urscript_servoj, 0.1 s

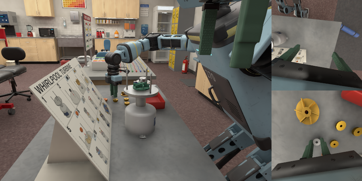R joints 122 43 -107 89 92 -74 6, 567 -267 22, 0 1 -100, -63 78 1, 24. L joints 60 121 1 122 131 -100 28, 295 417 348, 0 0 -100, 0 100 0, 110. Torso joints 346. Base. Camera 408 682 375, 3 -95 -32, -100 -4 1
servoj([2.1349, 0.7501, -1.8589, 1.5447, 1.5999, -1.2874, 0.1056]) # right
rq_move(199) # right
servoj([1.0397, 2.1079, 0.0229, 2.1243, 2.2806, -1.7513, 0.4894]) # left
rq_move(0) # left
set_torso([0.346])
set_base([0.000, 0.000, 0.0000])

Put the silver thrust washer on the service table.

servoj([2.1129, 0.7449, -1.8612, 1.5335, 1.5875, -1.2698, 0.1032]) # right
rq_move(221) # right
servoj([1.0377, 2.1083, 0.0242, 2.1237, 2.2806, -1.7508, 0.4894]) # left
set_base([0.000, 0.000, 0.0001])
